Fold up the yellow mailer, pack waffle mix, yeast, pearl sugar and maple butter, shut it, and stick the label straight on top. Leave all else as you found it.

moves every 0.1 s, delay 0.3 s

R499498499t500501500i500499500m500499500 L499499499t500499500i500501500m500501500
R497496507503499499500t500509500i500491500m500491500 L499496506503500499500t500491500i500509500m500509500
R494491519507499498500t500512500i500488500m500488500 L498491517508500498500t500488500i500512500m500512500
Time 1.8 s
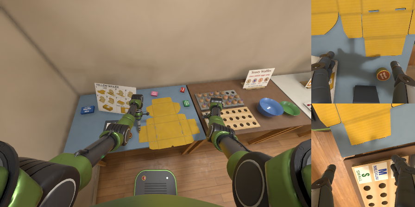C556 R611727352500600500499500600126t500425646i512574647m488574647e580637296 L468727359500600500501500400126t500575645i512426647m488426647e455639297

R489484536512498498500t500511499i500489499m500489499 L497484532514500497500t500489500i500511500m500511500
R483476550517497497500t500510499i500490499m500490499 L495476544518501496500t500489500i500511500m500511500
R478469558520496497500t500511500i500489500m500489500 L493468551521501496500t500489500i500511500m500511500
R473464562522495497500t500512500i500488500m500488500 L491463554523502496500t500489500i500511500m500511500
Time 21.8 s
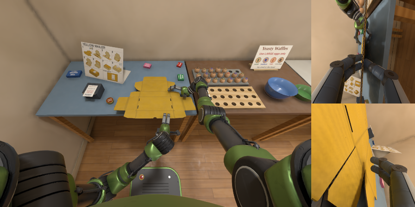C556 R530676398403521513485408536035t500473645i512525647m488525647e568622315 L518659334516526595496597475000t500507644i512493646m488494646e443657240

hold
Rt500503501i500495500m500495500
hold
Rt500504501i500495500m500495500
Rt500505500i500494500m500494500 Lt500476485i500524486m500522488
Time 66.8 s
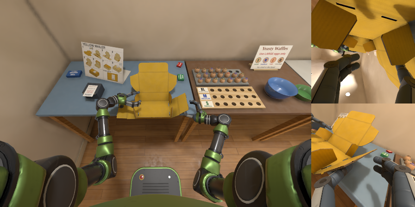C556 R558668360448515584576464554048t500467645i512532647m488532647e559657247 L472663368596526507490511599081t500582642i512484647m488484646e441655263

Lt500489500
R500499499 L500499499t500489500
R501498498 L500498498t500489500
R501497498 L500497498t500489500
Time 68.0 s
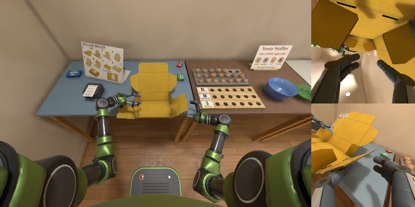C556 R559667360448515584576464554048t500467645i512532647m488532647e559657247 L472662367596526507490511599038t500538646i512484647m488484647e441655263

R501499497 L500499498t500492499i500501499m500501499
Lt500494497i500505498m500505498
Lt500496500i500499500m500499500
L500499498t500496499i500502500m500502500
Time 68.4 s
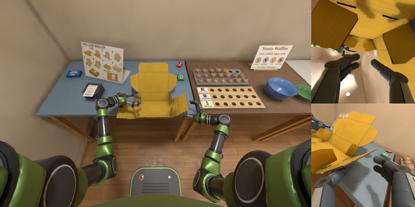C556 R559667360448515584576464554048t500467645i512532647m488532647e559657247 L472662367596526507490511599024t500525646i512484647m488484647e441655263

R500499499 Lt500492497i500505498m500505498
Lt500486494i500510496m500510496
Lt500501501i500499501m500499501
Lt500511504i500488503m500488503
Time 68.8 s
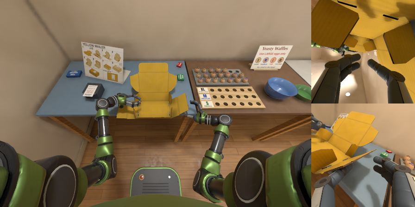C556 R559667360448515584576464554048t500467645i512532647m488532647e559657247 L472662367596526507490511599015t500518644i512486646m488486646e441655262

L502501500503501500500t500521504i500479503m500479503
L504502500505501500500t500524502i500475501m500475501
L505502500t500526500i500473500m500473500
L503501500503500500500t500526500i500472500m500473500
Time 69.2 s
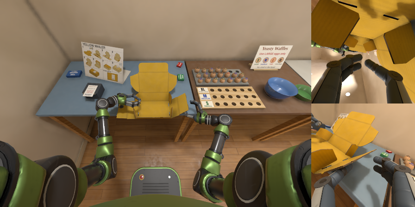C556 R559667360448515584576464554048t500467645i512532647m488532647e559657247 L472662367596526507490511599018t500518645i512484646m488484646e441655262

Lt500527499i500472499m500473499
Lt500527499i500473499m500473499
Lt500524497i500477497m500476497
Lt500526490i500474490m500473490
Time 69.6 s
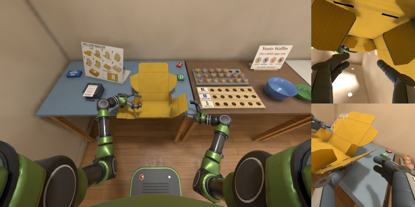C556 R559667360448515584576464554048t500467645i512532647m488532647e559657247 L473663367596526508490507599082t500550646i512451648m488452647e442655262

Lt500527485i500472485m500472485
Lt500524484i500474484m500474484
hold
hold
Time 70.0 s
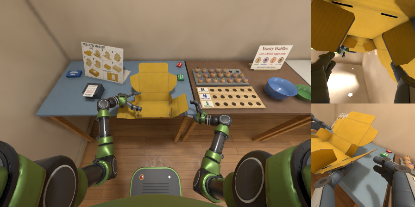C556 R559667360448515584576464554048t500467645i512532647m488532647e559657247 L473663367596526508490506599126t500583640i512419642m488419642e442655262

Lt500504497
L500500499t500495503i500505503m500505503
L499505499t500493504i500512507m500513508
L498511499t500499501i500501501m500501501
L497515499t500495504i500504503m500504503
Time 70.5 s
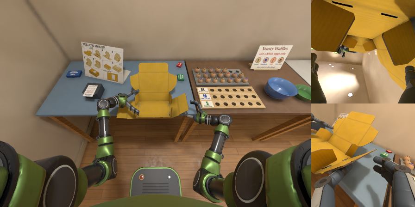C556 R559667360448515584576464554048t500467645i512532647m488532647e559657247 L473663367596526508490506599126t500601629i512399630m488399629e442655262

L497516499t500495504i500504503m500504502
L498512499t500496502i500504501m500504501
Lt500497502i500502501m500503501
Lt500497502i500503502m500502501
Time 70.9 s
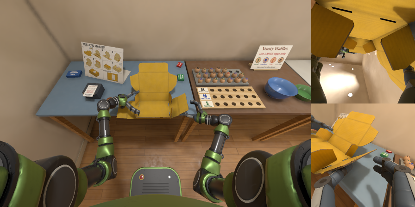C556 R559667360448515584576464554048t500467645i512532647m488532647e559657247 L473666367596526508490506599126t500594633i512406634m488406634e442655262

Lt500491506i500508505m500506504
Lt500486507i500512506m500510505
Lt500485507i500512506m500510505
Lt500492504i500506503m500505503
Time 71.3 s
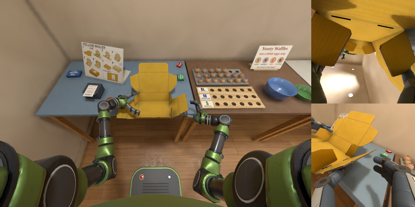C556 R559667360448515584576464554048t500467645i512532647m488532647e559657247 L472668368596526508490505599126t500591635i512410636m488410636e441655262

Lt500499501i500500501m500499500
Lt500491506i500510506m500508506
L499504498t500484507i500515507m500513507
L496503498t500482508i500517507m500515507
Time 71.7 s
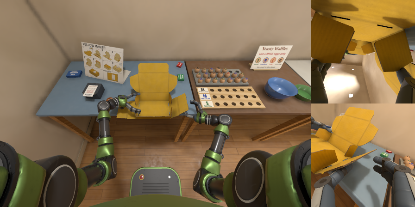C556 R559667360448515584576464554048t500467645i512532647m488532647e559657247 L472668368596526508490505599126t500580641i512420641m488420641e441655262

L494503498499501499500t500480505i500517505m500517505
L494502498i500513503
L496502498t500490501m500508502
Lt500494500i500506500m500505500
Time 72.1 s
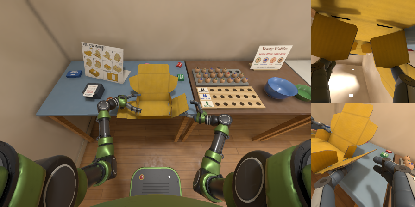C556 R559667360448515584576464554048t500467645i512532647m488532647e559657248 L471668368596526508490505599116t500565648i512433648m488432648e441655262

L499501497t500495500i500505500m500505500
Lt500496499i500505499
L500501497499500500500t500496498i500505499m500504499
Lt500496499i500504499m500504499
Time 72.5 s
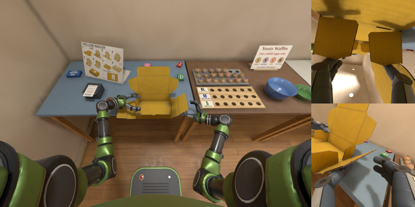C556 R559667360448515584576464554048t500467645i512532647m488532647e559657247 L470668368596526508491505599092t500552650i512444650m488443650e441655262

L500501498t500495499i500505499m500505499
L500502498499500500500t500493499i500507499m500507499
Lt500492498i500507499m500507499
L500502497499499500500t500491497i500509498m500508498
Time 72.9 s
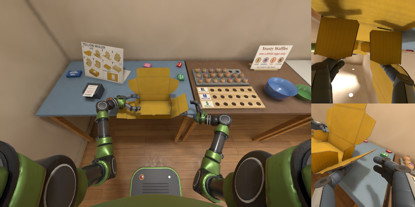C556 R559667360448515584576464554048t500467645i512532647m488532647e559657247 L470668367596526508491506599082t500548648i512450649m488449649e441655262

L500502497499499500500t500488497i500513498m500511498
L500502497498499500500t500486497i500516498m500514498
L500502498t500485497i500516498m500515498
L500502498498500499500t500486497i500514498m500514498
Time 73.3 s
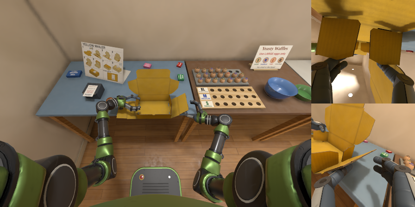C556 R559667360448515584576464554048t500467645i512532647m488532647e559657247 L470668367596526508490507599063t500538646i512458647m488458648e441655261

L500502498498500499500t500488498i500512498m500512498
L500503498497499499500t500491498i500511498m500510498
L500503498497499500500t500492499i500510499m500508499
L501503497497499500500t500493499i500508499m500507499
